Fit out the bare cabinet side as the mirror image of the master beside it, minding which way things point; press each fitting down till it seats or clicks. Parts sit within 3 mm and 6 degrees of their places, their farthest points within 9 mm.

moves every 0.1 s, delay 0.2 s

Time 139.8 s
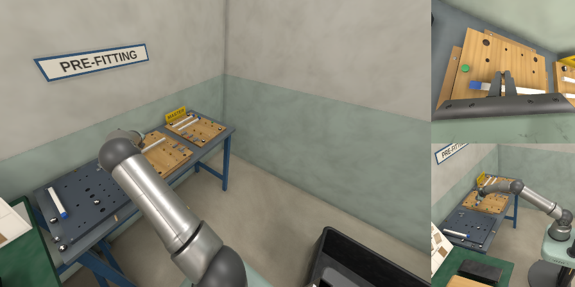C539 R382657441466569564547454575006e436575329

R478504530491511527500
R482507524492508522500
R487509516494505516500
R493508509497503508500
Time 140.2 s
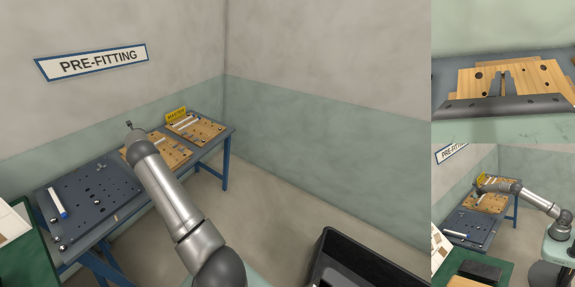C539 R373659455450560562572489568006e443588343

R497505502499501503500
R498502499
hold
R500501500
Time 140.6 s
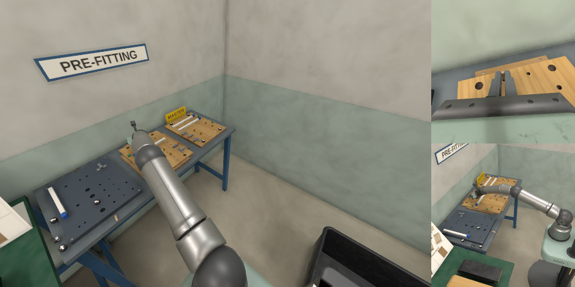C539 R370661458446557562576501565006e445597348

hold
hold
R500502500499500499500
R499504500497500498500
R498505500
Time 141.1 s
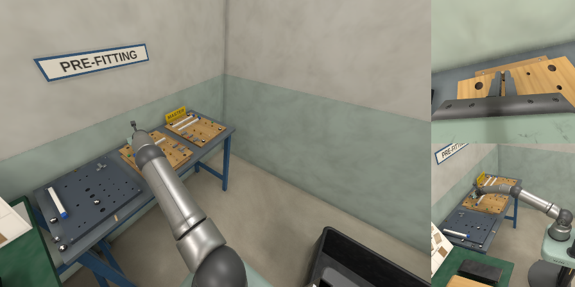C539 R371662458447558562576500565006e445597348

R499504500
R501502500
R501503500
R501505500
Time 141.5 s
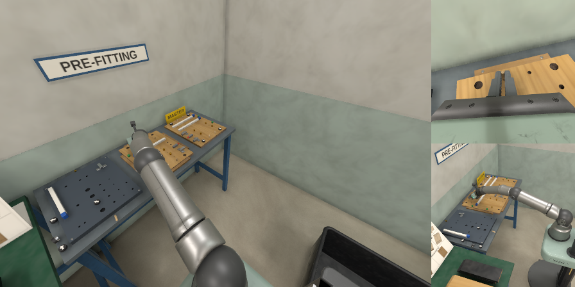C539 R370663458447560560576501565006e443600348

R500506499499500499500
R500506499
hold
hold
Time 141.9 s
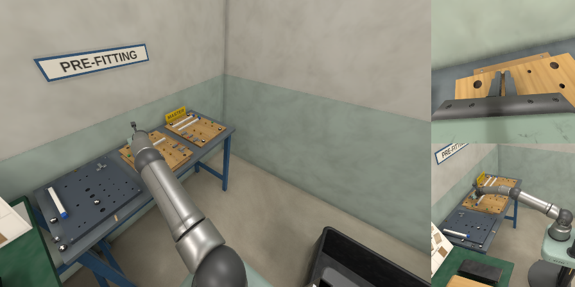C539 R370664458447560560576500565006e443601348

R501510499498500499500
R501515499
R501517498
R501520498
R501520498497499498500
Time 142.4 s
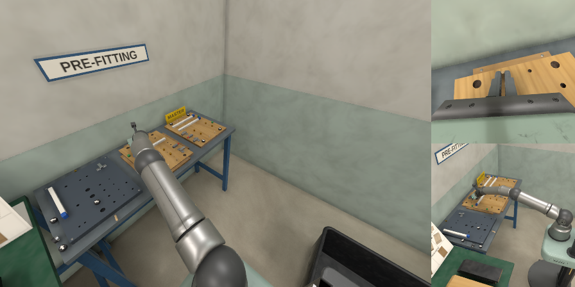C539 R370665459447560561576501565006e443602349

hold
hold
R501509498498500498500
R500503499499500499500
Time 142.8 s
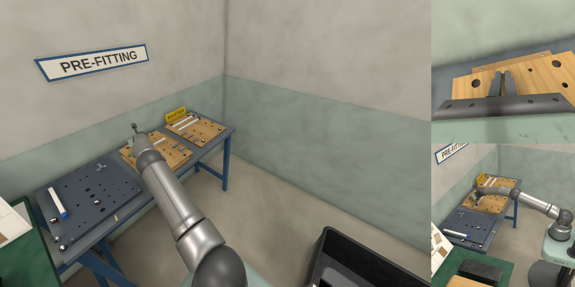C539 R370667459447559561575501566006e443603349

R500501499
R500500499499500500510
R500499499500500500508
hold
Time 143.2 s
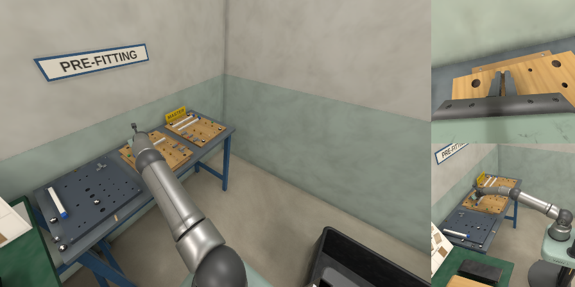C539 R370666458447560560576501566006e444602348

hold
R500499500
R500489500
R499479497500499499500
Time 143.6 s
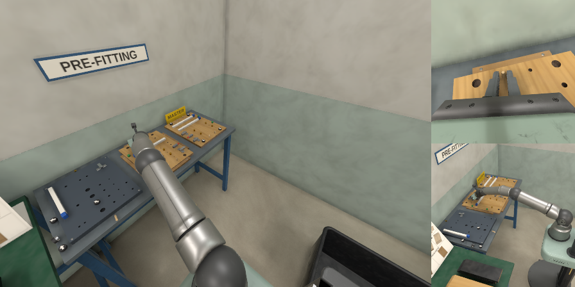C539 R370666458447560560576501566014e444601348

R496480481499493495500
R492487463498487491517
R488491448498483488500
R486495440497479487500
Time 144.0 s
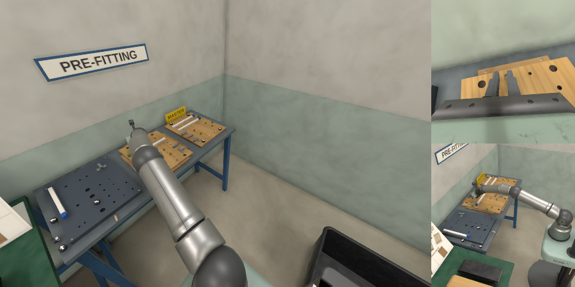C539 R369659452446563556571497571015e443590344

R486496438497477487500
R487497439497476488500
R486497437497475489500
R487498438497475490500
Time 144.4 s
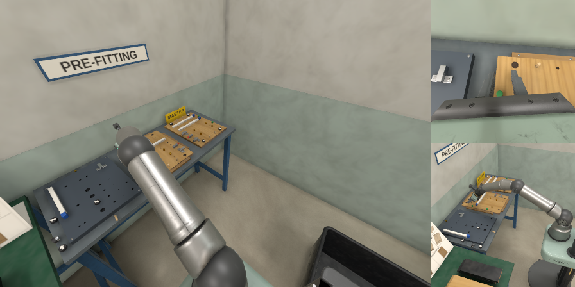C539 R363656427444575536544489589031e442575335

R486498437497475491500
R486498437497475493500
R486498437497474494500
R487499438497474495500
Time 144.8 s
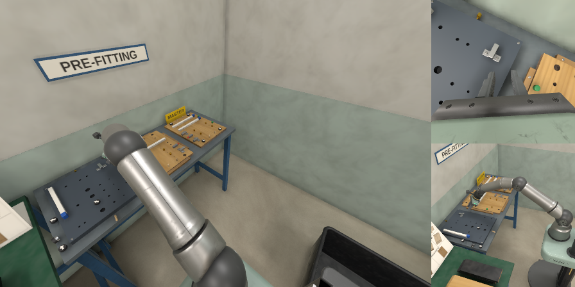C539 R358655403446583515511489599031e441569330

R486499438496474497500
R486499439496474498500
R486500439496473499500
R486500438495473500500
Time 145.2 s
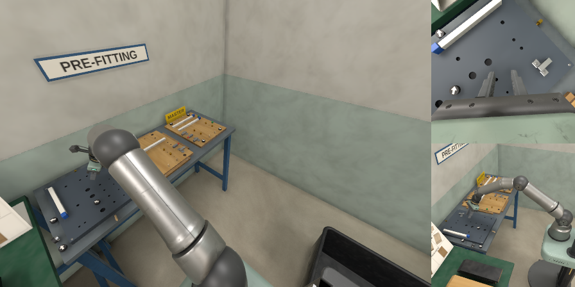C539 R352655375450586491472493596031e440565324

R487501440494475501500
R487503443494477502500
R490504456496482503500
R494505472497488503500
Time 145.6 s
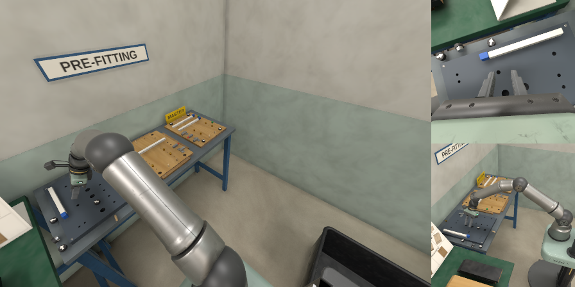C539 R345655345460585464433500574031e436567321

R498505486498494501500
R499504495499498500500
hold
R500501500
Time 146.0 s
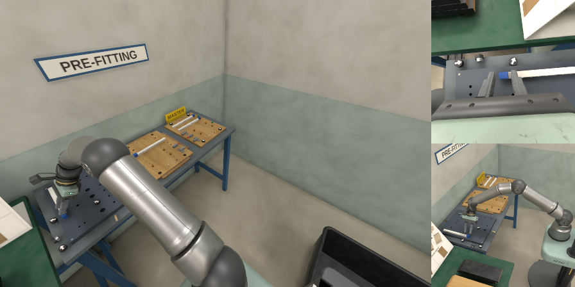C539 R342657334464582455422500563031e434569321

hold
hold
R499503500
R498507499
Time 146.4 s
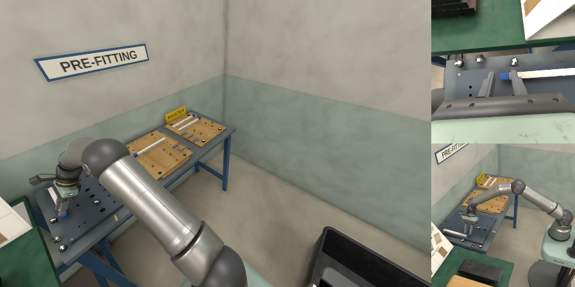C539 R342657334464582455422500563031e434569321

R497510497
R498509497
R498508498
R499506499
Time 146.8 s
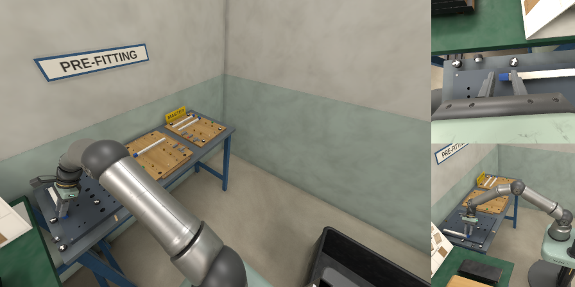C539 R342660334464582455422500563031e433570321

R499503499
R500501499
R500501500500500500469
hold
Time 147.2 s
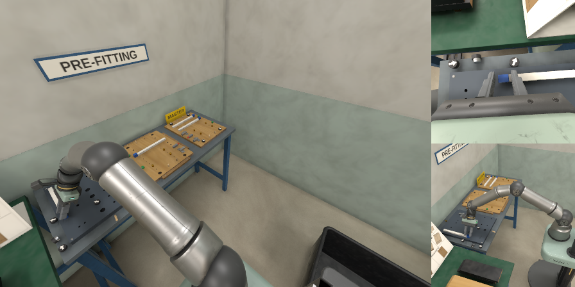C539 R341662333464582455422500563031e432572321

R500500500
hold
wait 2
R500492500
R500484503500501500500
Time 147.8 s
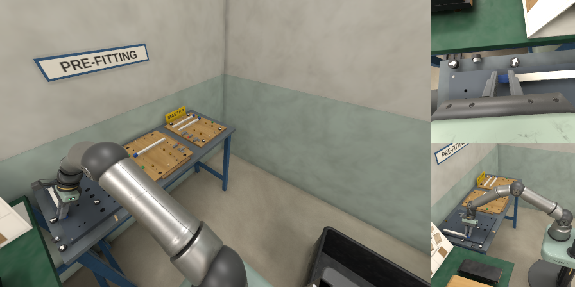C539 R341663333464582455422500563021e432572321

R504483516501507498500
R508488532502513496500
R510492544503518495500
R511495550503521495500
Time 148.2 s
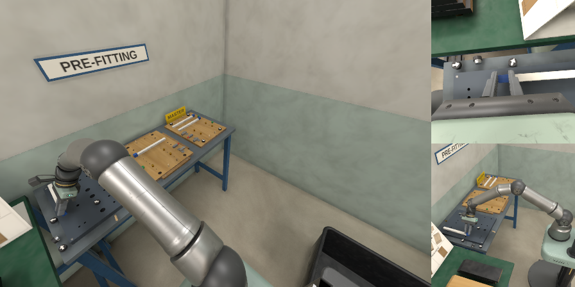C539 R342658336463583457425501566021e434569320

R512497552503522495500
R513498553503522496500
R513499552503522497500
R512499552503522498500
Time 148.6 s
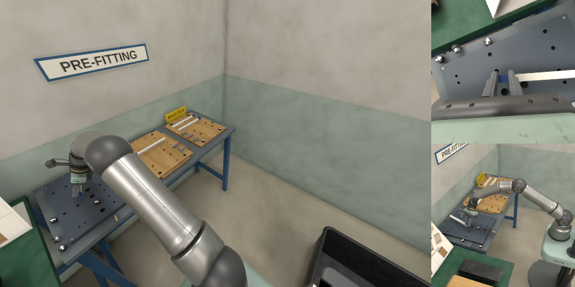C539 R347655357459587472449503586021e436567322

R512499552503523499500
R513499552503523499500
R512499552502523500500
R512500552502523501500
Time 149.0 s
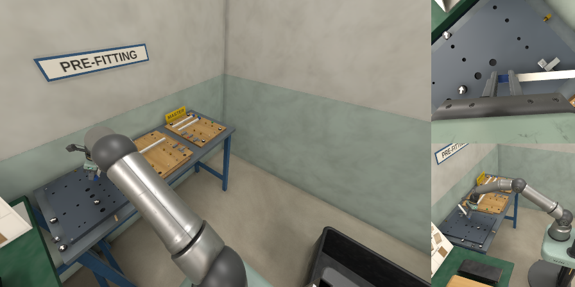C539 R353655382456589493485501599021e437570326

R512501552503522502500
R512501552503522503500
R512502552502523504500
R513502552502522505500
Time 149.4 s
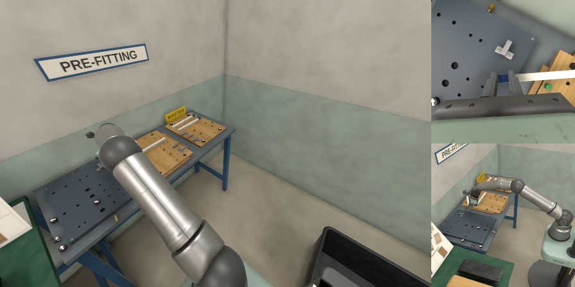C539 R358654403455589508515498599021e437574330

R513503551502522506500
R512505550503521506500
R508507539502516505500
R506508526502511504500
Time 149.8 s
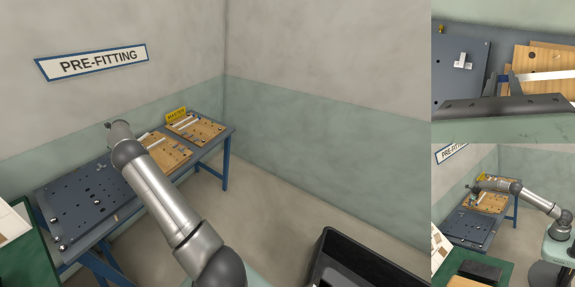C539 R364655426455585526548499588021e438583337

R503507513
R501504504501502501500
hold
R500501500
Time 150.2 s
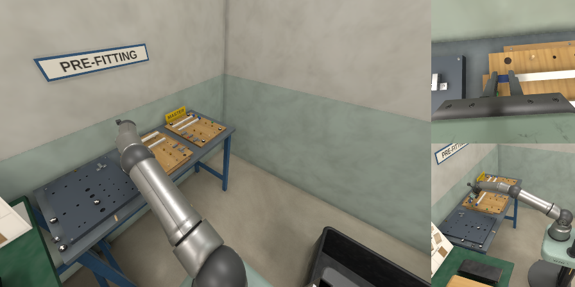C539 R367659438455582536563500578021e439592341

hold
R500500500
hold
hold
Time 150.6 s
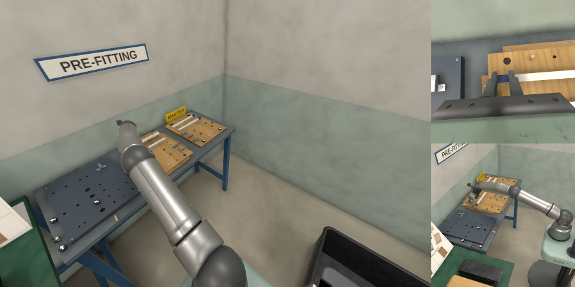C539 R367659438455582536563500577021e439592341

hold
R500500499
hold
hold
hold
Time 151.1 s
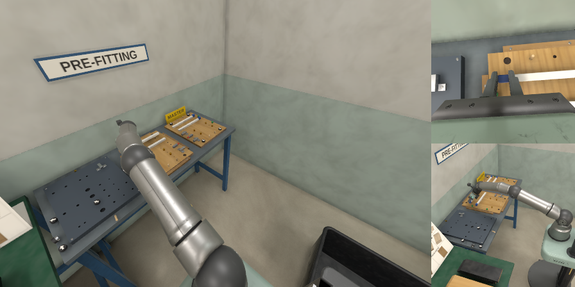C539 R367659438455582536563500578021e439591341

R500502501
R500504501501499501500
R500505500
R500503500
R499503500
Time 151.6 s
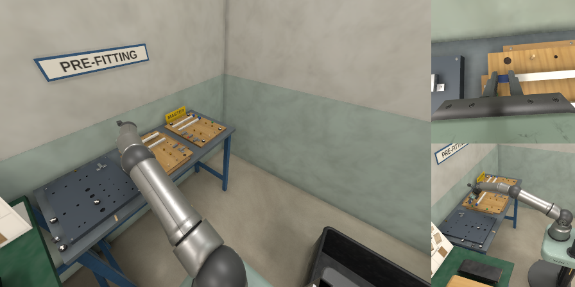C539 R367661438454581537563500578021e439592341

R500503500
R501504500
R500506499499500499500
R500505499
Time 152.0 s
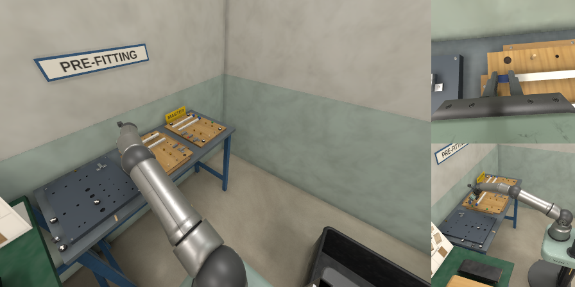C539 R367662438454581537563500578021e439592342

hold
hold
hold
R499500500500500501500
R499500500501500501510
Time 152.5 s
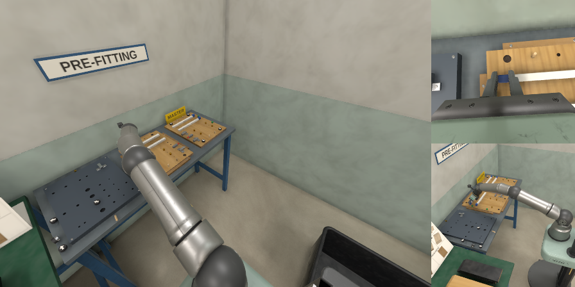C539 R367663438455582536563500578021e439593342

R499499500501500501507
hold
hold
hold
